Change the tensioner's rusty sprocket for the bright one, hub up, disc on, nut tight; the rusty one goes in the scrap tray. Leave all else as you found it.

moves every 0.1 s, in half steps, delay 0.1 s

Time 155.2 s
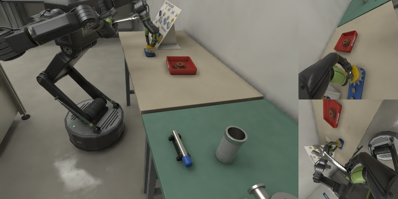C538 R456557476508485599532594512001t515538625i525554626m506554626r490543555l478542550e375562400 L505601528499600501432499573012t516468625i523442625m506440625r490459558l479460553e480540622

L502498502498576500500t498487496r500499498l500499498
Rt503512496m500495497 L502498502498574498500e504518502
L504498502498574498500
L504498502498580500500
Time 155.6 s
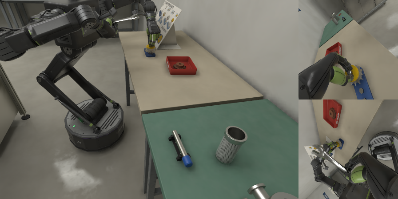C538 R456556476508485599532594512001t516538625i525554626m507554625r490543555l478542550e375562400 L505601528500600501481499598012t516468625i524442625m506440625r490458556l478459551e480545623

L504498502498586500500
L504498500498594500500t497487496r499499500e532524446
L502498500498600500500
L502498498498602500500
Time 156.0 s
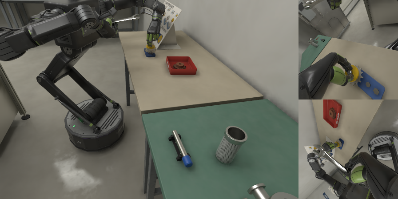C538 R456557476508485599532594512001t516538625i525554626m507554625r490543555l478542550e375562400 L505601529500600501544499590012t517468625i524441626m506440625r490458556l478459551e487551613

L502498498498602500500e530512412
L500498498498602500500t494487495i499508497
L498500502498602500500t496489496i499508497m500504498
L496500504500574500500t499495499i499505499m500501500e510502434
